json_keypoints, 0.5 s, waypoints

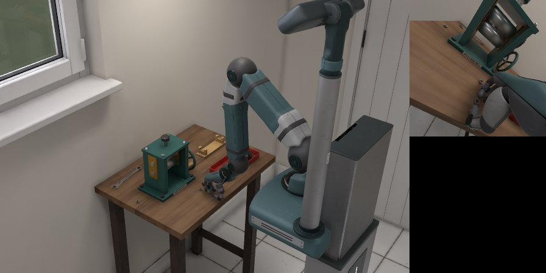R 460 -49 -4, 0 0 -100, 99 -16 0, 13, tips 18 27 106, 17 67 107, 6 43 74. Base. Camera -555 1240 1266, 54 -66 -52, -77 -64 0
{"arm": {"points": [459.7, -49.2, 115.6, 443.6, -46.5, -4.4, 475.7, -51.7, -4.4], "thumb": [17.8, 27.4, 106.1], "index": [17.5, 66.6, 107.3], "middle": [6.2, 43.2, 73.8]}, "base": [0.0, 0.0, 0.000]}

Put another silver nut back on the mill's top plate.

{"arm": {"points": [459.7, -49.0, 115.3, 448.2, -47.2, -4.7, 470.8, -51.0, -4.8], "thumb": [17.8, 32.3, 106.1], "index": [18.5, 57.4, 107.6], "middle": [6.2, 43.2, 73.9]}}
